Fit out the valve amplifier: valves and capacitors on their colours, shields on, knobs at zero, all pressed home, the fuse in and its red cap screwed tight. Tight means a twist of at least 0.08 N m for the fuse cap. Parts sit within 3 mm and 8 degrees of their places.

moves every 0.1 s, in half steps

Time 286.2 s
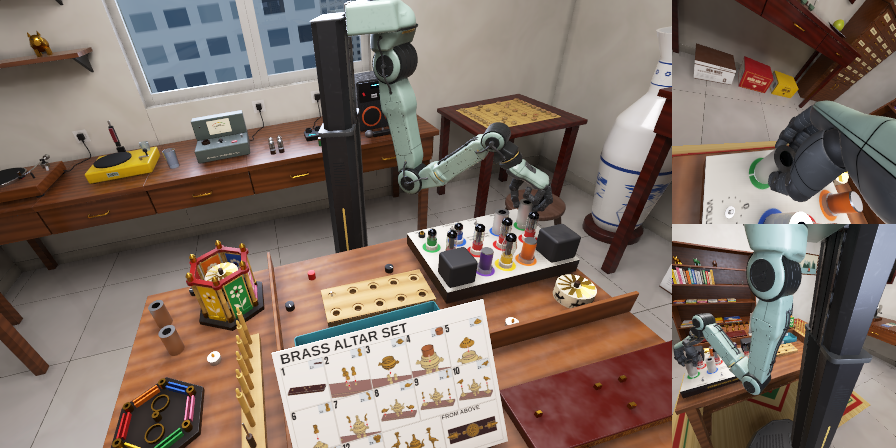C534 R639674501500600502590501457034t519529648i531582649m508582649r487551568e557669551

R503494496
R501490497
R499490498
hold
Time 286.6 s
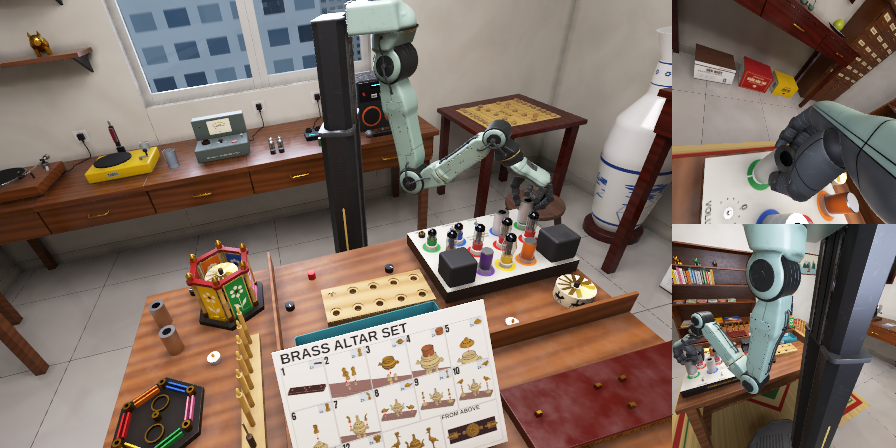C534 R639672501500600502590501456034t519529648i531582649m508582649r487551568e559669550

hold
hold
R500506496497500499500
R502508495496500500500
R503508496
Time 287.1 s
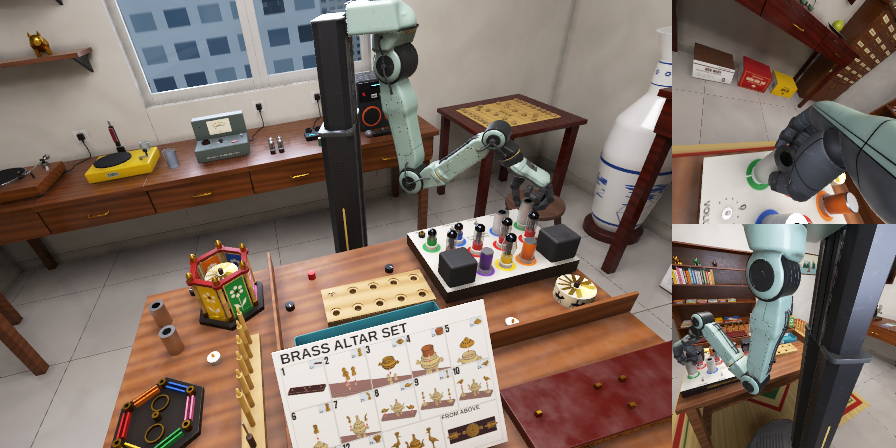C534 R640673501500600500590500456034t519529648i531582649m508582649r487551568e558669550

R501508497
R499516498t504532490m500487496
R499522498
R499516498
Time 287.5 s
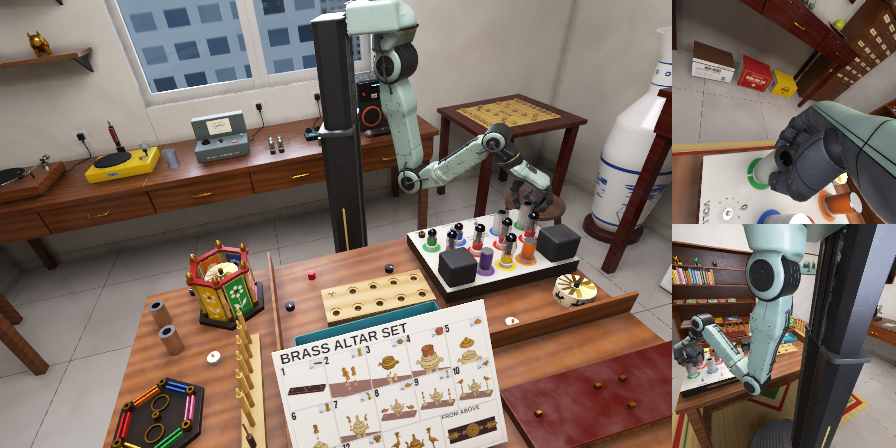C534 R640675501500600500590500456034t519529648i531582650m508582650r487551568e557669551

hold
hold
hold
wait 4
R499510498
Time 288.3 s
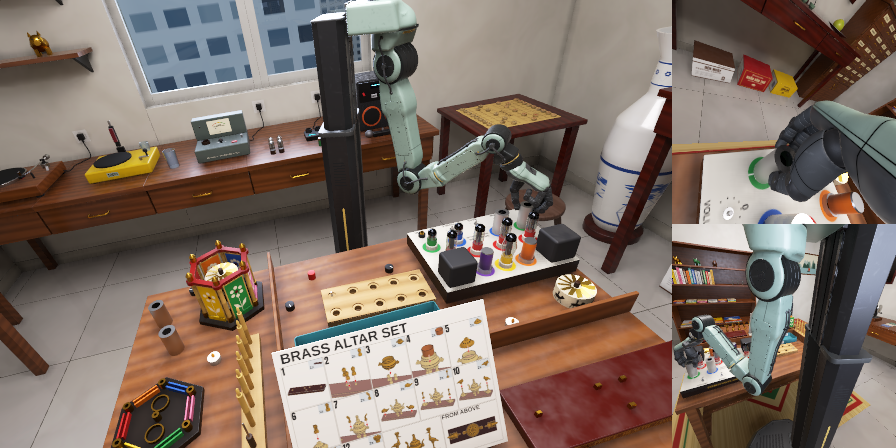C534 R640676501500600500590500456034t519529648i531582650m508582650r487551568e557669552

R499518498
R501514497
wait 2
Rt502516496i498492498m500493498
R499504498t500501500i500500501m500499500
Rt500499500i500501500m500501500
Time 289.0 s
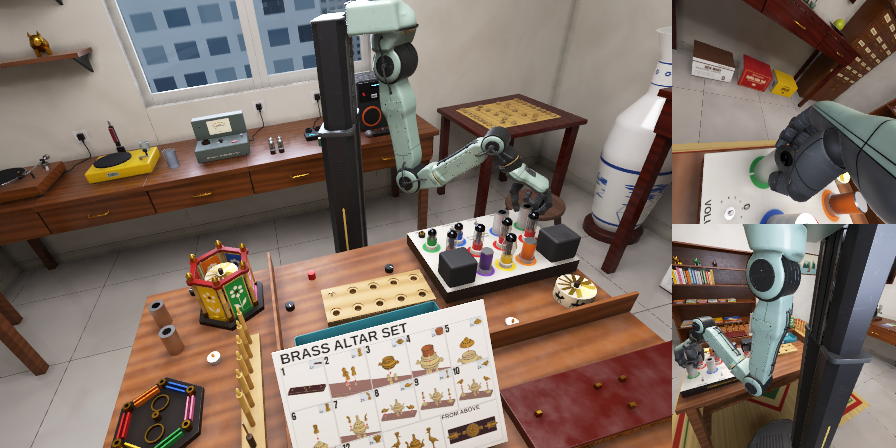C534 R640678501500600500590500456037t519528648i531583650m508583650r487551568e556669552

R501502497
R501500497t500499500i500500499m500501500
R499494498i500501500m500501500
R499472498t500496500i500505500m500505500r500500501
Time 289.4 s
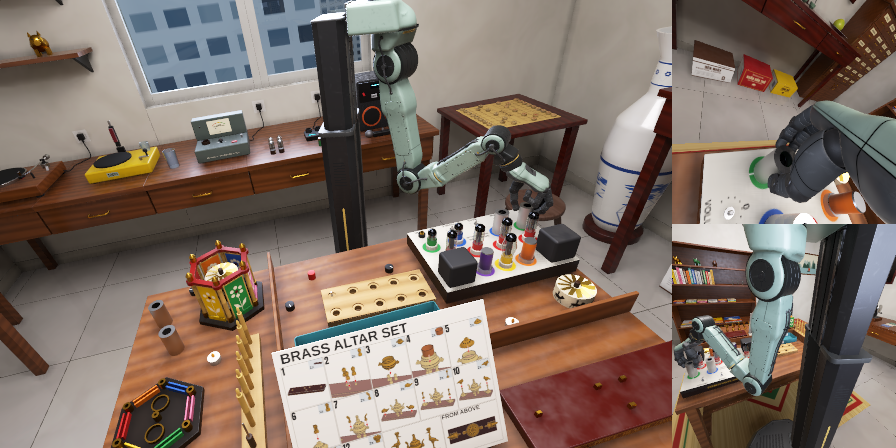C534 R639676501500600500590500456040t519526648i531585650m508585650r487551568e556669552

R501456497t500495500i500506500m500506500r500498506
R501470497t500496500i499504500m500504500r500499506
Rt500499500r500499506
Rr500499506
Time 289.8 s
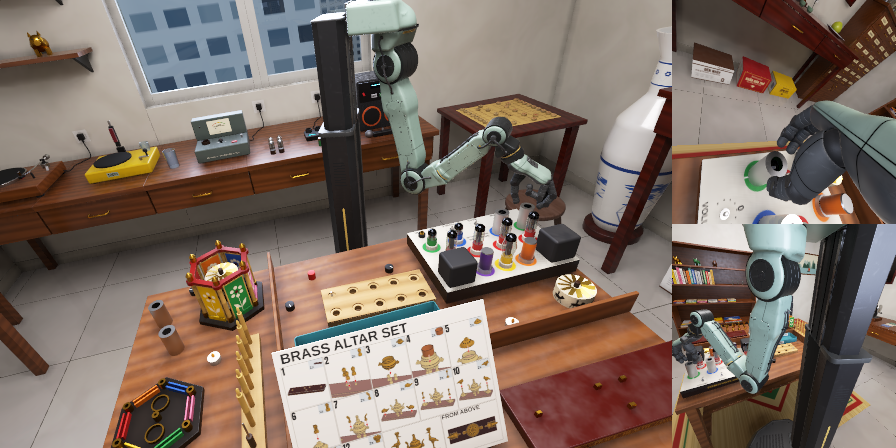C534 R640670501500600500590500456048t519522648i531589650m508590650r487550574e560669549

Rr500499505
Rt501502500i500499500m500498500r500499505
Rt500505500i500495500m500495500
Rt500509500i500492500m500491500
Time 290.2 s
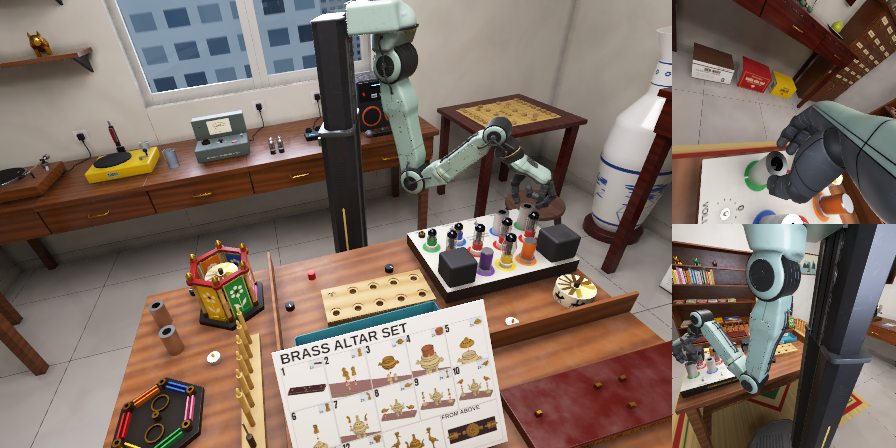C534 R640670501500600500590500456042t519525648i530587650m508587650r487549580e560668549

Rt500511500i500490500m500489500
Rt500510500i500489500m500489500
Rt500508500i500496500m500495500
Rt500502500i500495500m500496500
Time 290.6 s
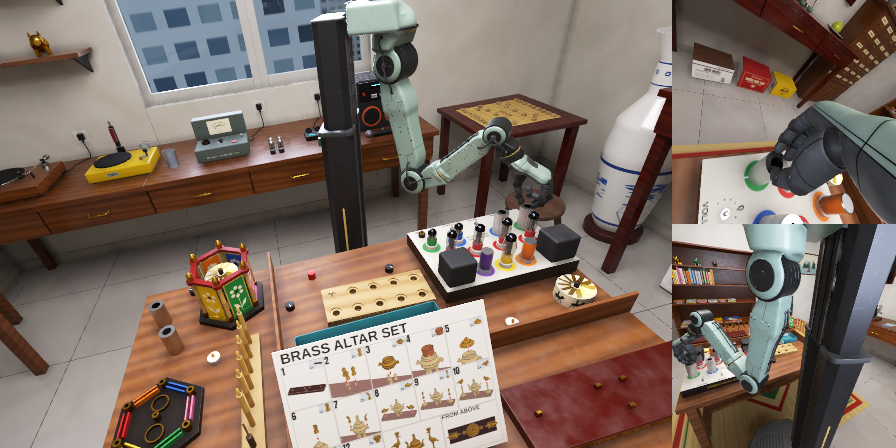C534 R640670501500600500590500456020t519537648i530577650m508576650r487549580e560668549

Rt500502500i500497500m500498500
Ri500498499m500497499r500500499
Rt501513496i499494498m500493497r500500497
Rt500501500i500499500m500499500r500499500
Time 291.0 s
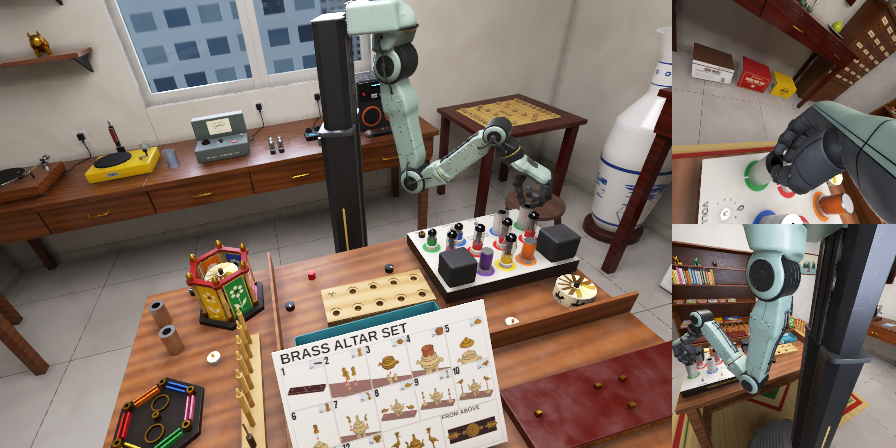C534 R640670501500600500590500456009t520543647i530572649m508570648r487549578e560668549

R499506498t501505499i500498500m500498499r500500499
R499512498t501510497i499495499m500495498r500501498
R499518498t500496501i500502501m500502501r500500501
R497524499500500500500t499494502i501503501r500500502
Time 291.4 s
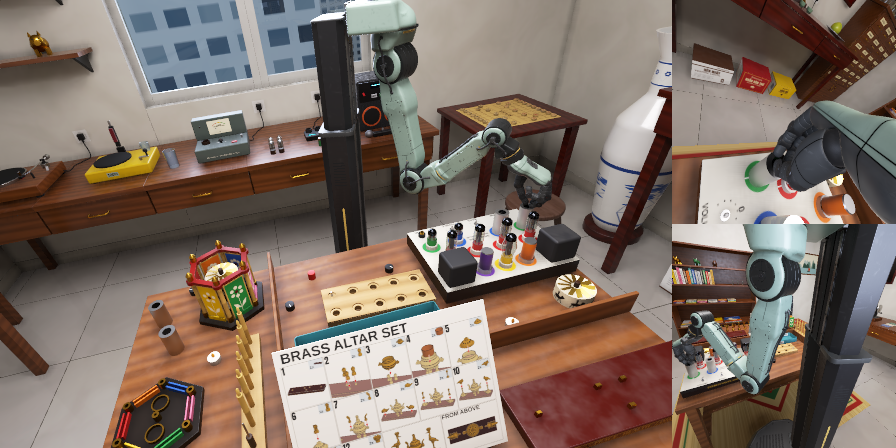C534 R640671501501600500590499456004t520546646i530570649m508569648r487548578e559669550

R497536499
R497546499t499492502i501505502m500504501
R499554498t499490503i501506502
R499560498t499488504m500504502
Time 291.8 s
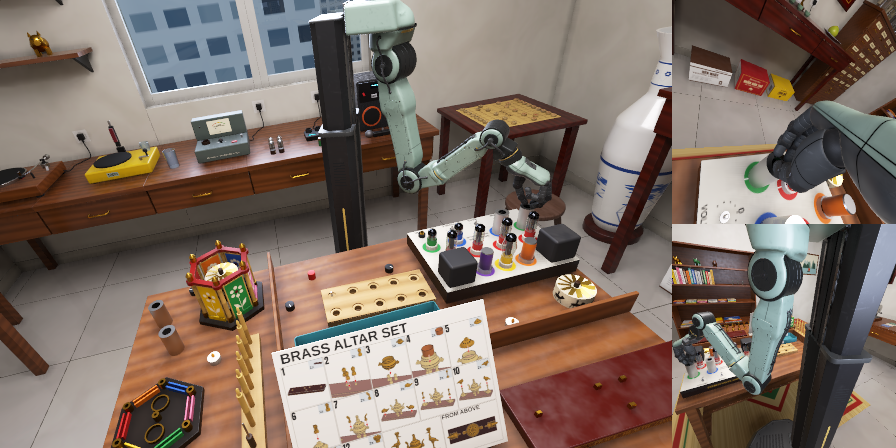C534 R640671501503600499590497456005t520547646i530570649m508571649r487549580e558669551

R497562499t498487504i502507503
R499560498t498485504i502507503m501504502
R499546498t498483505i502508503m501504502
R497528499t498482505m501505502
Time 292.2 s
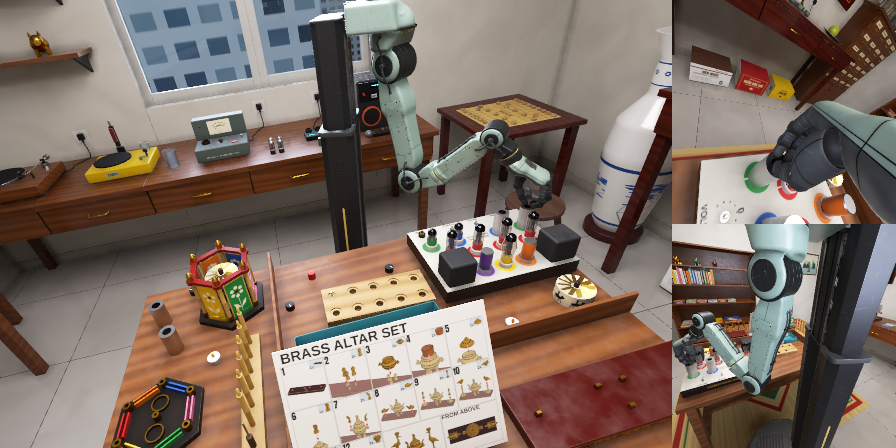C534 R640671501502600499590498456005t521547647i530570649m508572649r487549580e558669550

R498510501t497481505i502510503
R498496501t497479504i502510503m500505502
R497496499t498482503m500501501
Rt501502499i499497499m499498500
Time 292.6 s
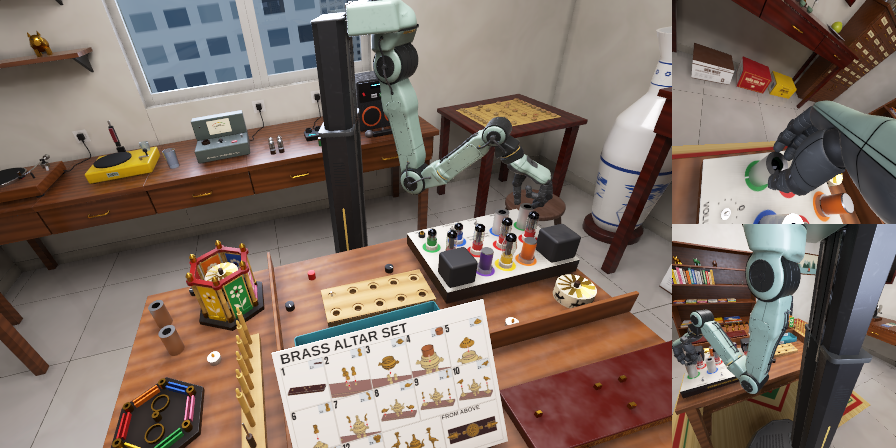C534 R639670501500600500590500456033t518526651i532579652m509577651r487549580e559669549

Rt501510498i499494498m500497499
Rt502512498i499494498
R500502496i499498499
R494492492500504500500t500499499i499504500m500504500
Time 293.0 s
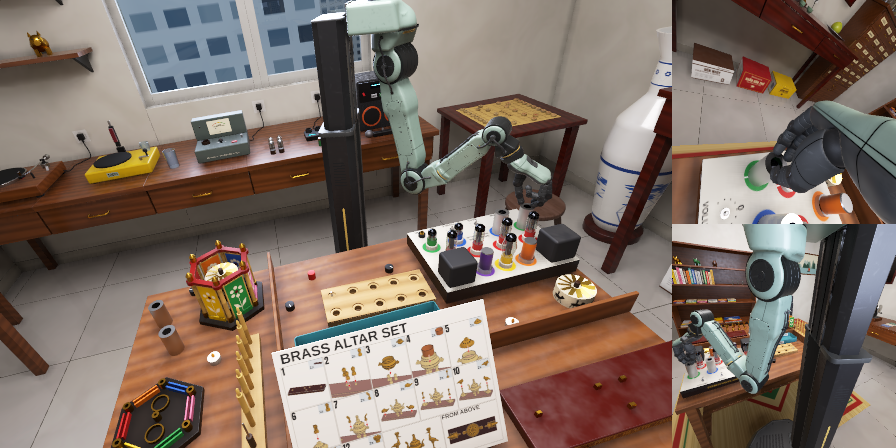C534 R639670501500600500590500456017t520538649i531574650m509574650r487549580e559669549

R484482483500508500500t500494499i500508500m500507500
R466472466500516500500t500490500i500510500m500510500
R449466450500526500500t500489500i500511500m500511500
R437474441500534500500t500488500i500511500m500511500
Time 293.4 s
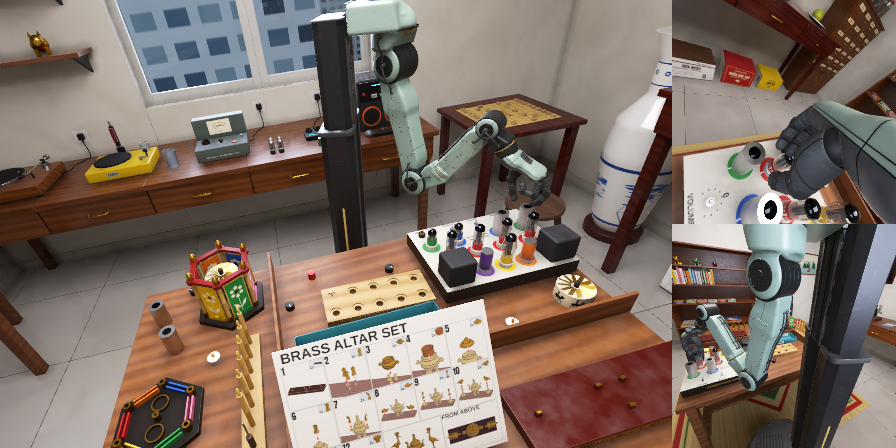C534 R631663493501600500582499443040t519527649i531586650m509586650r487549580e560668546

R428486436501536502500t500490500i500509500m500509500
R423490437501536502500
R421492436501538502500
R419494437499538503500
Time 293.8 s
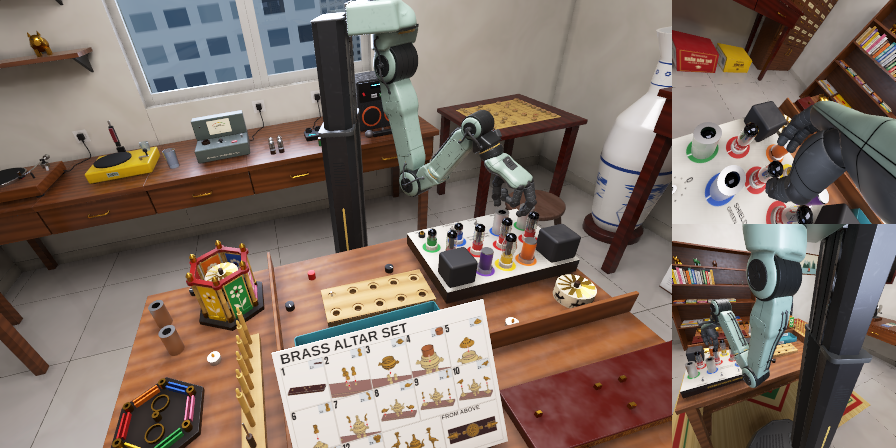C534 R613660479501600501562500422055t519519649i531593650m509593650r487549580e558668543

R416496440498536501500
R415496441498538501500
R413494442499538503500
R409494444499536503500
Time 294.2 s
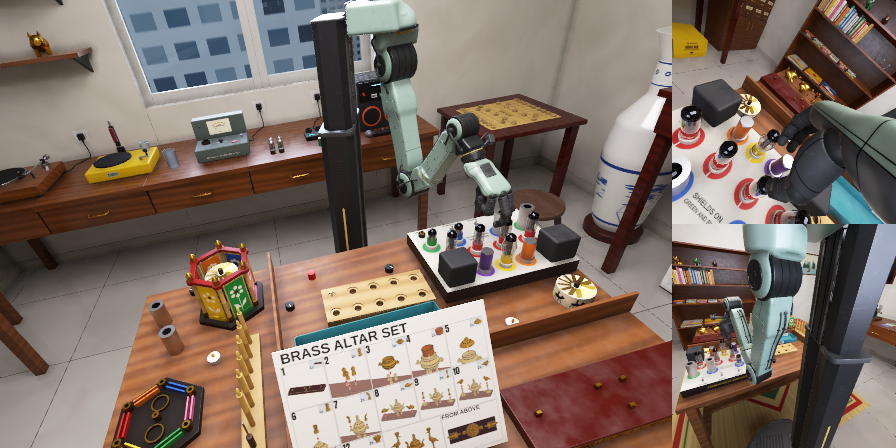C534 R594658467501600500538500407055t519519649i531593650m509593650r487549580e554667540

R407496445499536503500
R407494448501538502500
R405494449501538502500
R404496451499536503500
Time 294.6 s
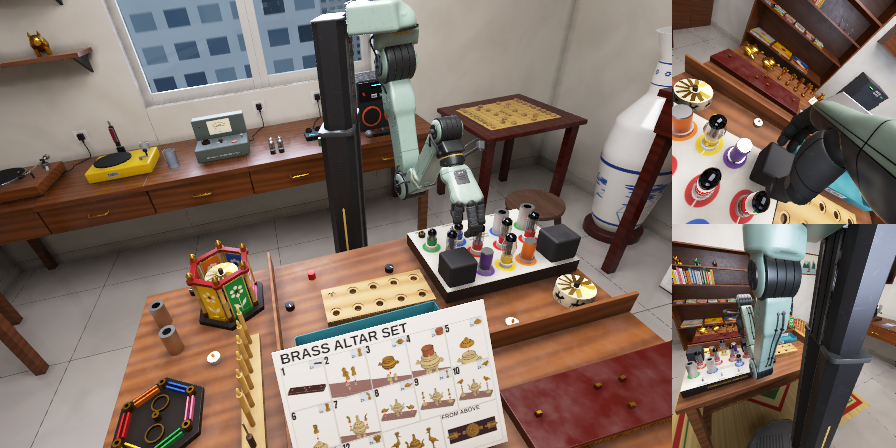C534 R573656456501600501510500400055t519519649i531593650m509593650r487549580e551666535

R403494454499536503500
R402494457499536503500
R401494458499536503500
R400496460499536503500
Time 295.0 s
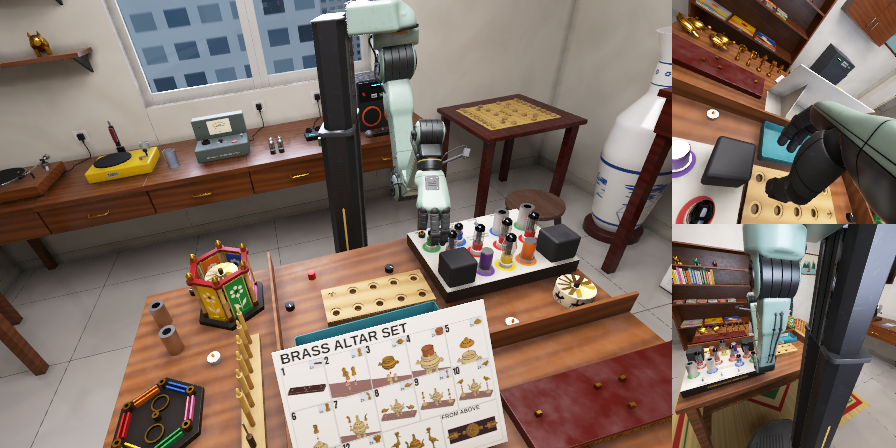C534 R554654448501600500486500401055t519519649i531593650m509593650r487549580e546665528

R400496465499536503500
R397494468499536503500
R397494468501536502500
R396494471501536502500
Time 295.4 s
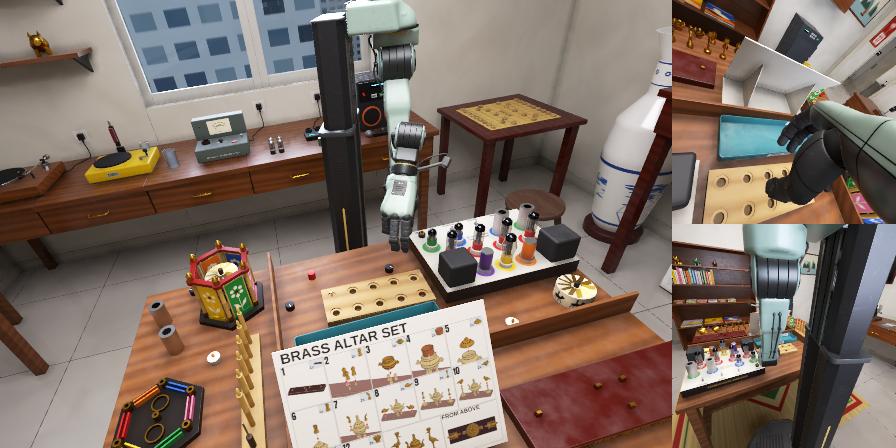C534 R528652441501600501456501410055t519519649i531593650m509593650r487549580e541662522

R396496474499536503500
R396496478499536503500
R394494479499536503500
R395494481499536503500
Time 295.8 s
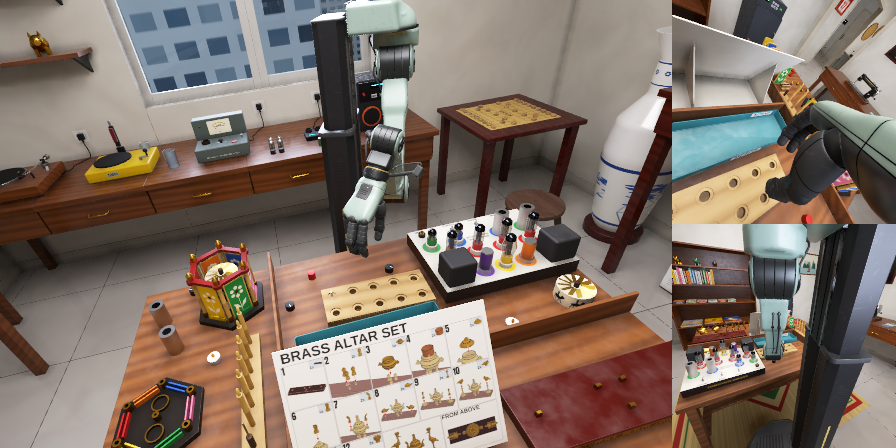C534 R505650436501600500433500425055t519519649i531593650m509593650r487549580e533658515

R394494484501536502500
R394494488501536502500
R393494491499536503500
R397494493499534503500
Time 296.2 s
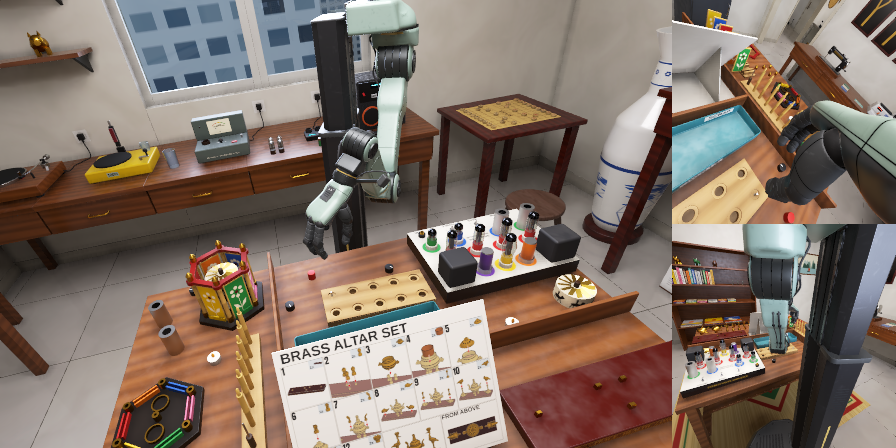C534 R481648435501600500415501447055t519519649i531593650m509593650r487549580e525653509

R405496496499532503500
R428498497499524503500
R455500497501516502500
R480500497
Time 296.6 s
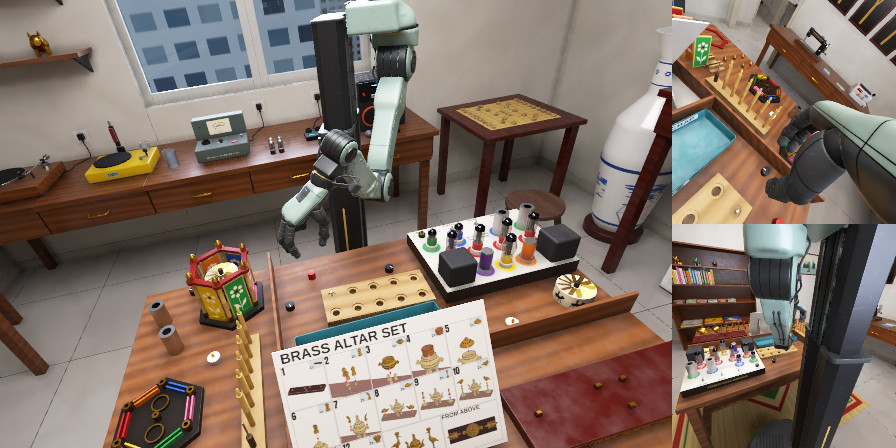C534 R468647435500600501408501461055t519519649i531593650m509593650r487549580e518649505

R494502497
R498502496498500501500
hold
hold
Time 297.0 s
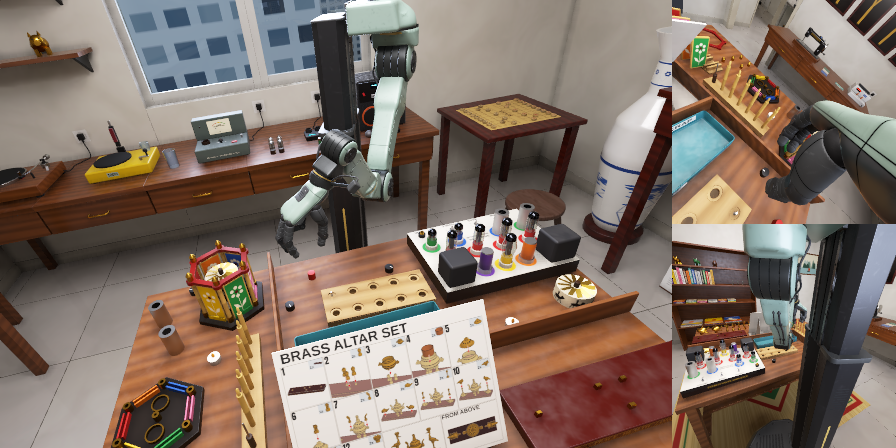C534 R468646435500600500408500461055t519519649i531593650m509593650r487549580e518649505

B496500501
B490500502
B482500504
B475500506
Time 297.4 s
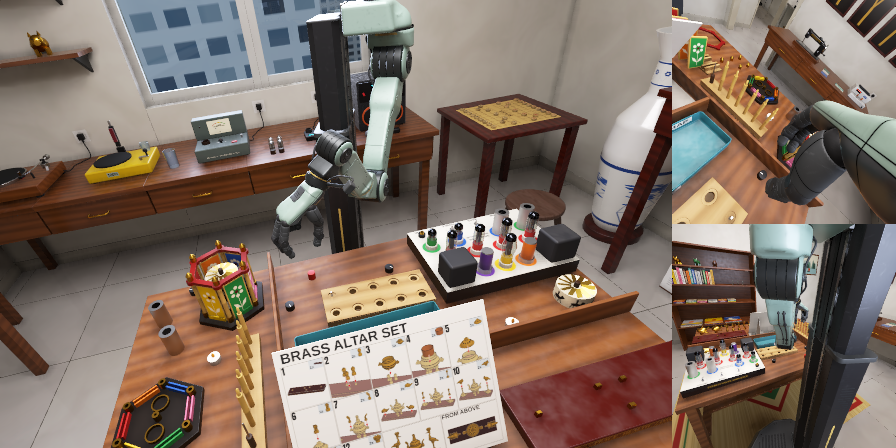C534 R464646435500600500408500460055t519519649i531593650m509593650r487549580e514649506

B468500507
B462500508
B456500510
B452500511
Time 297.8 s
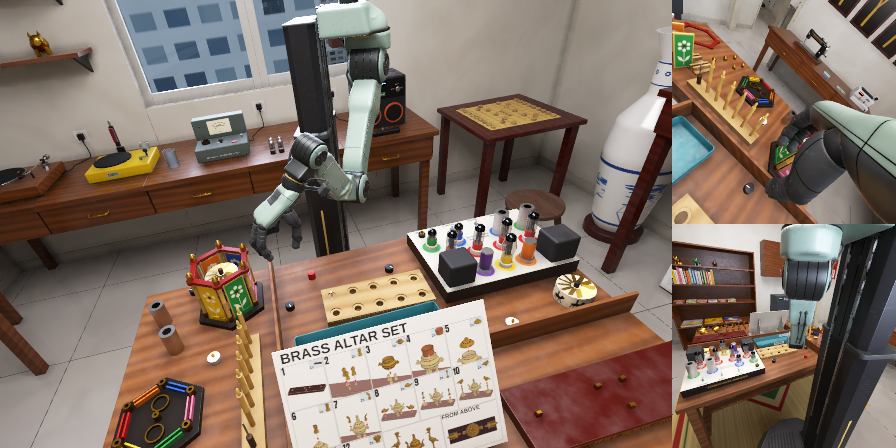C534 R448647434500600500409500458055t519519649i531593650m509593650r487549580e499649508

B447499513
R512496510 B444499514
B441499513
B439499512
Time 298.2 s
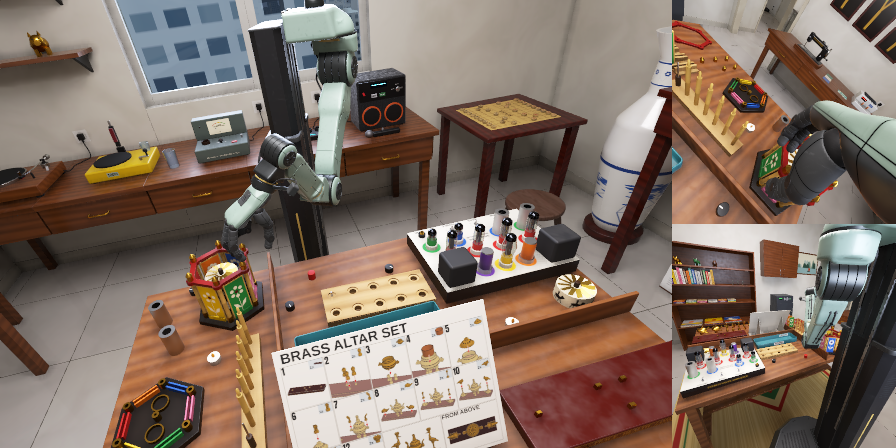C534 R430646436500600499411499454055t519519649i531593650m509593650r487549580e478650511

B438499513
B438499514
B439499514
B441499513
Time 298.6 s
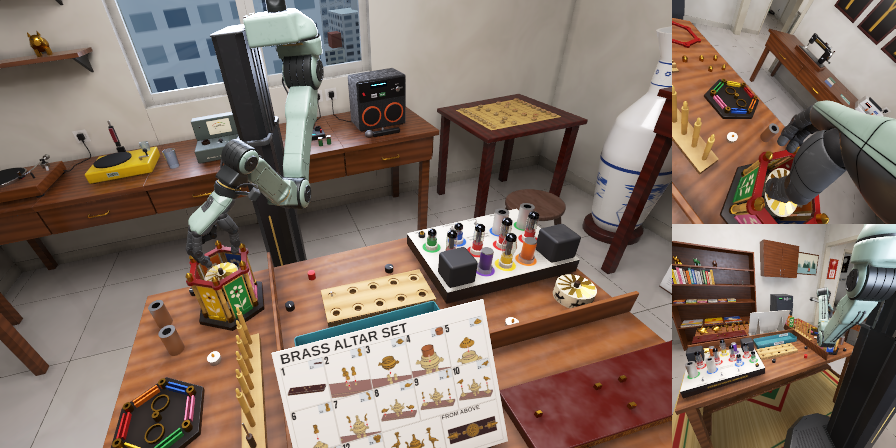C534 R407647434500600500413500450055t519519649i531593650m509593650r487549580e453650512

B443499512
B447499512
B451500511
B456500509
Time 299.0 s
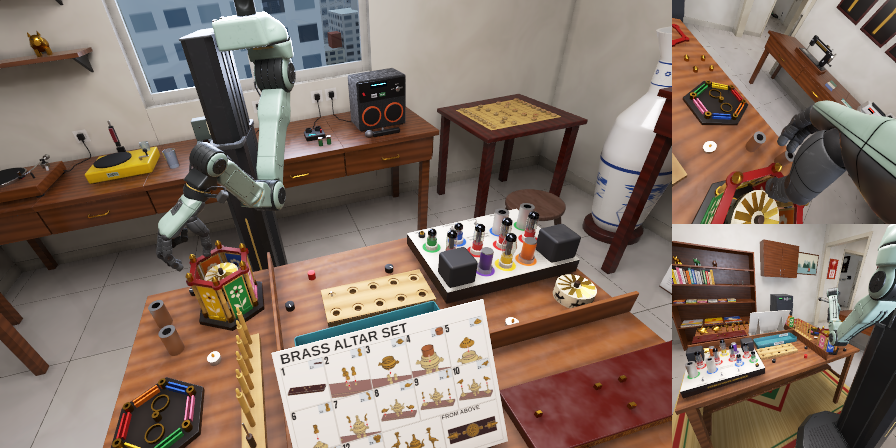C534 R389647433500600500415500447055t519519649i531593650m509593650r487549580e431650512

B461500509
B467500509
B473500507
B480500505
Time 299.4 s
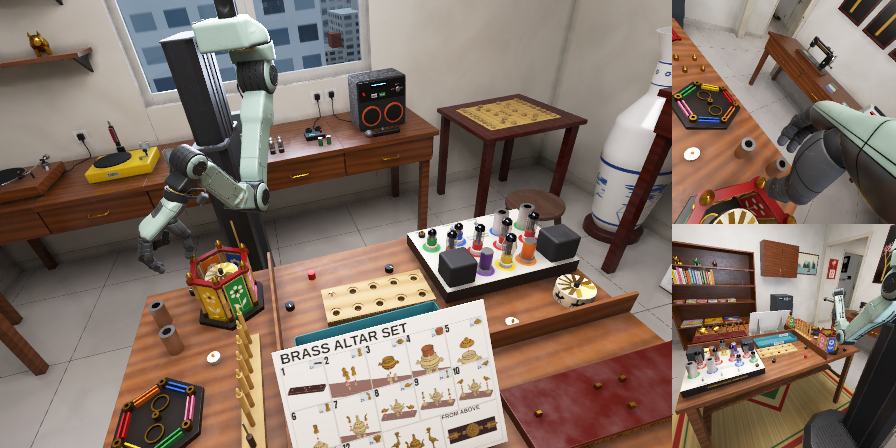C534 R378647432500600500417500445055t519519649i531593650m509593650r487549580e417650512

B488500503
B495500501
hold
hold
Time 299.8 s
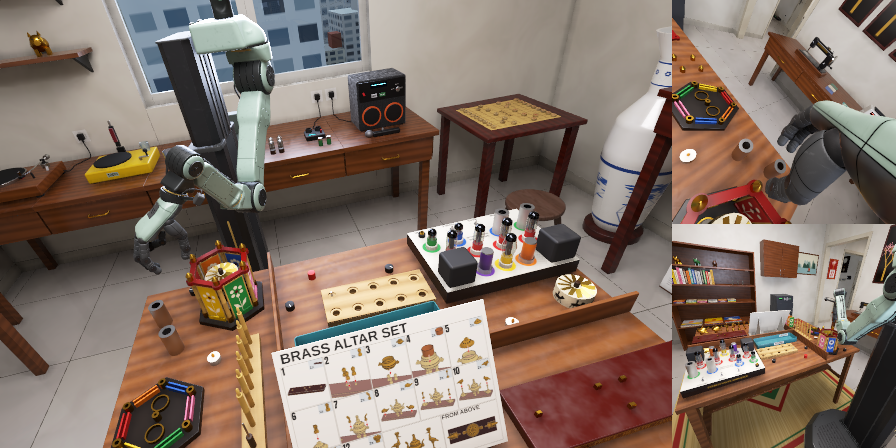C534 R377647431500600500417500445055t519519649i531593650m509593650r487549580e414650512

hold
hold
R498508492500504500500
R495514482500512500500
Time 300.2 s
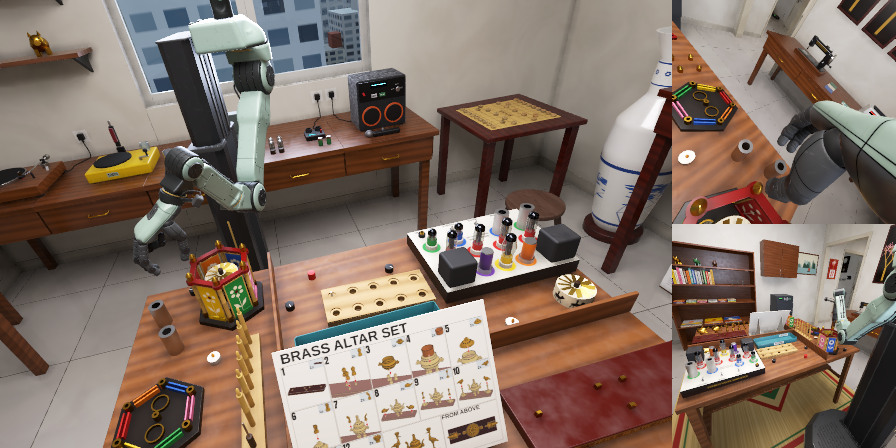C534 R376648430500600500415500447055t519519649i531593650m509593650r487549580e414650511

R489526470500520500500
R482540457500526500500
R479556452500530500500
R479568452499530503500
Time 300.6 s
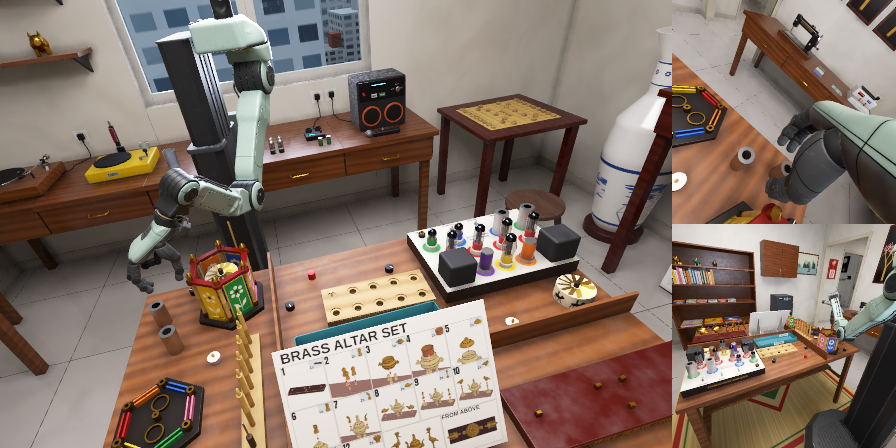C534 R372657421501600501406501465055t519519649i531593650m509593650r487549580e414647507

R482578457499526503500
R484584461498524501500
R483586464498524501500
R485580467498522501500
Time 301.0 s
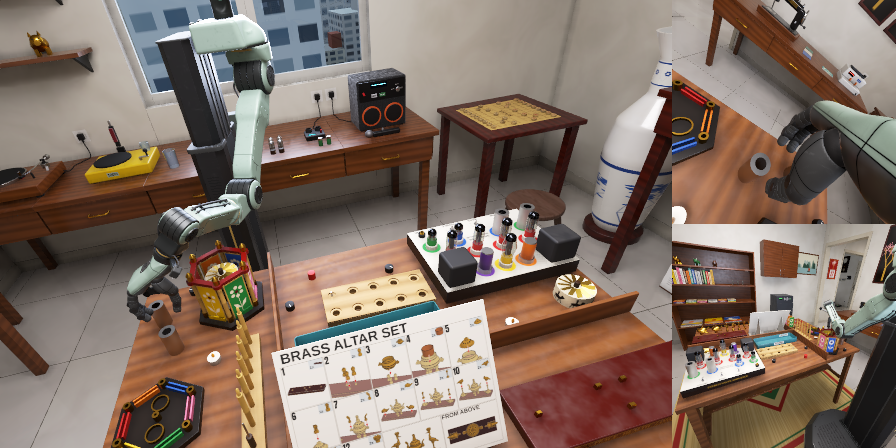C534 R368675412501600501401501484055t519519649i531593650m509593650r487549580e414643503

R490562476498516501500
R494538485498510501500
R499518494
hold
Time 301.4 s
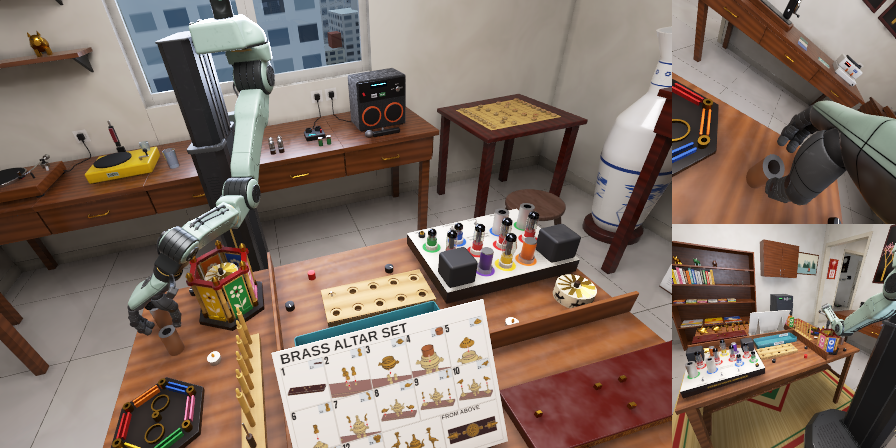C534 R366683409500600500401500490055t519519649i531593650m509593650r487549580e413640500

hold
hold
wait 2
R503500501
hold
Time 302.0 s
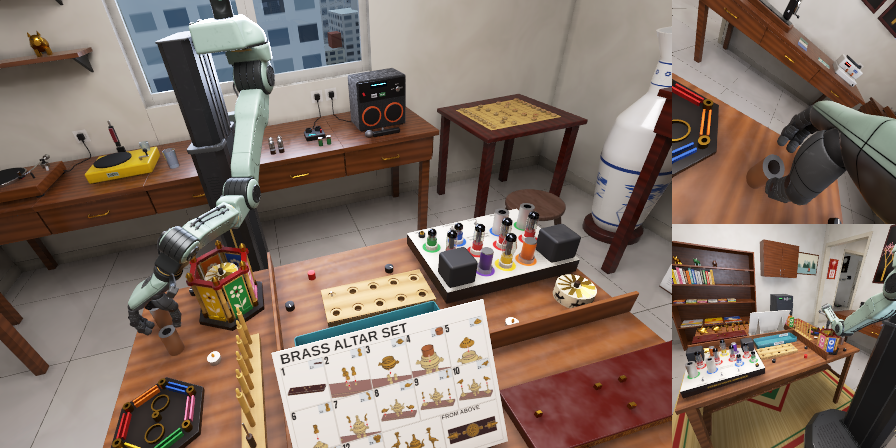C534 R366682409500600500401500490055t519519649i531593650m509593650r487549580e413640500

R503502501
hold
hold
R503510501500508500500t500503500i500499500m500499500
R503520501501516502500t500507499i500497499m499497499r500500499
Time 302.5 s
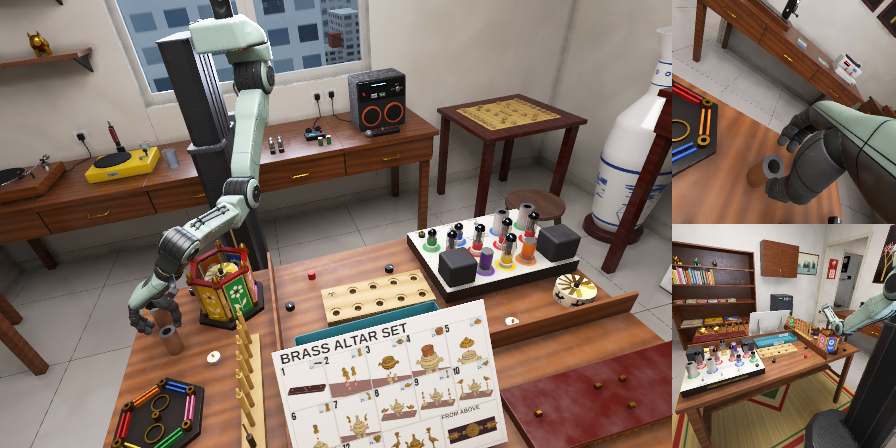C534 R367683410500600500400500492054t519520649i531593650m509593650r487549580e413640500

R503534501t500503500i500498500m500498500r500499500
R503542501500504500500t500503500m500498500r500500499
R501538502t500498500i500499500r500500501
R501526502i500499500
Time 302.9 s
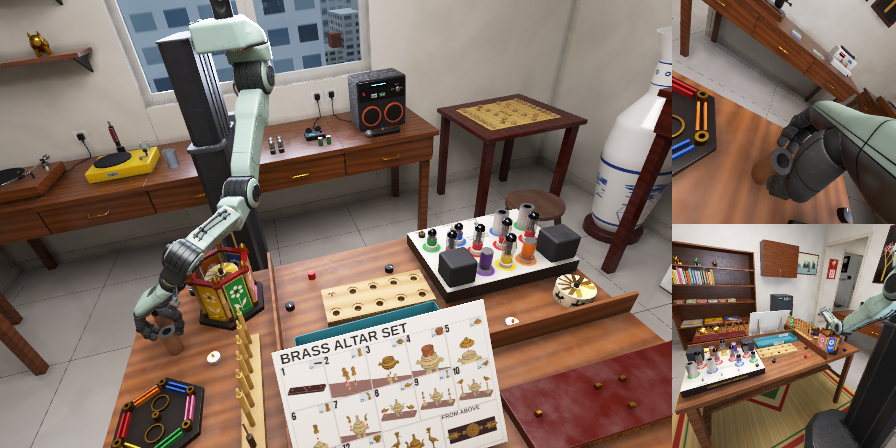C534 R367691410500600500400500498048t519524649i531591650m508590650r487548579e414639499

R503516501
hold
hold
hold
Rt500501500i500498500m500498500
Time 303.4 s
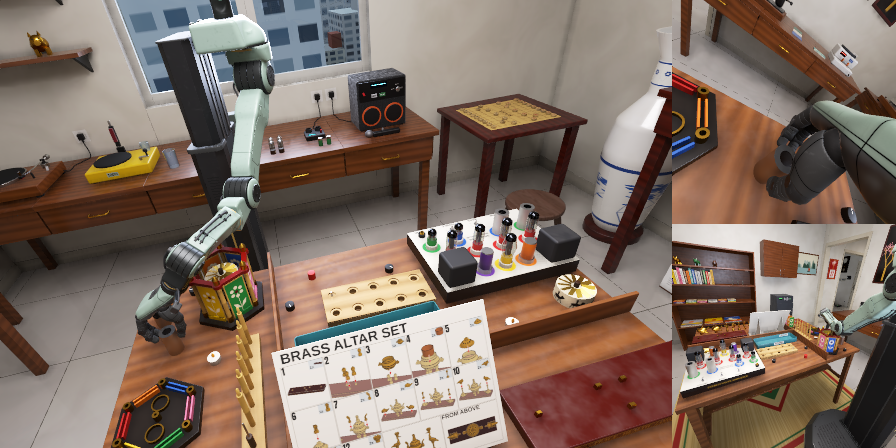C534 R367693410500600500400500498049t519522648i531590650m508590650r487548580e414639499

Rt500505500i500495500m500495500
Rm500495500
Ri500495500m500495500
Rt500504500i500495500m500495500
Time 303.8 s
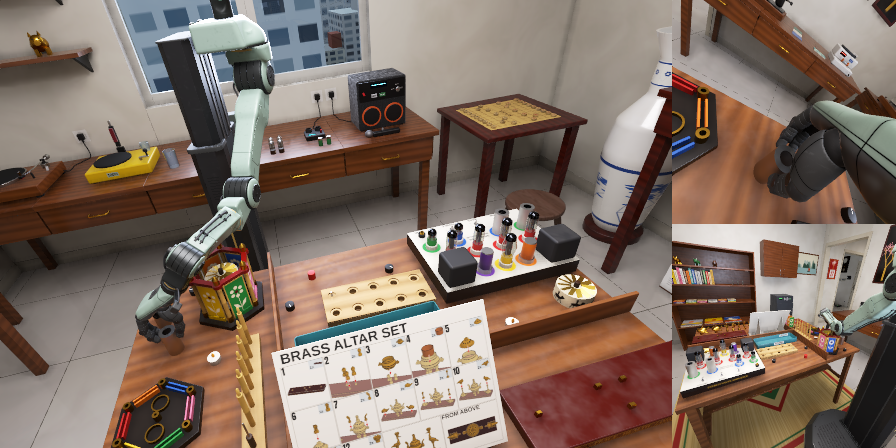C534 R367693410500600500400500498039t519526649i531584650m508584650r487548580e414639499

Ri500495500m500495500
Rt501500500i500499500m500499500r500500499
Rt501512498i499495499m500495498r500500498
Rt502525494i499490497m499490496r500500496
